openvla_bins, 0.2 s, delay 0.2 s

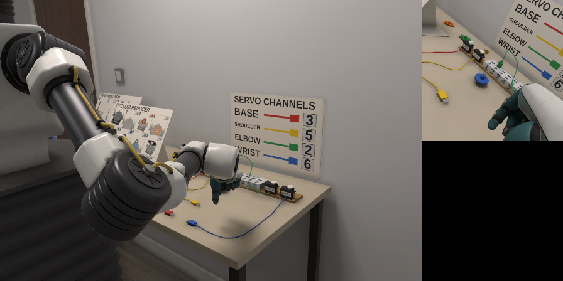R 19 157 925, -10 85 52, 27 -48 83, 13, tips 15 27 125, 15 66 125, 6 43 74, -10 41 66, -21 39 60. Base. Camera 492, -4 -96 -27

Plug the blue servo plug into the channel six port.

113 140 124 134 142 168 36 128 128 128 128 128 128 128 128 128 128 128 128 128 128 128 128 128 128
